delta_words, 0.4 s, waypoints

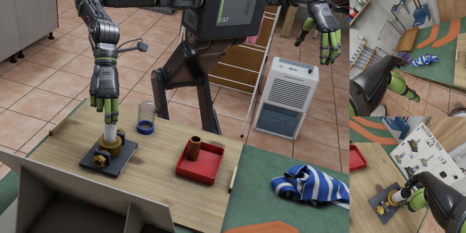R -104 609 846, 2 100 -1, 14 -1 -99, 43, tips 15 18 124, 23 75 125, 6 76 125, -10 41 66, -21 39 59. L 455 414 990, 0 100 0, -43 0 90, 96, tips 15 12 123, 21 -106 124, 4 -106 125, -13 -107 122, -28 -104 102. Base. Camera 777, 7 57 82, 99 -12 0

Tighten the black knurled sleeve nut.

R left 2 down 1 near 2 tipnear 1 ccw 37 close 1t500499499i500500500m500500500r500500500l500500500 L right 0 tipaway 0
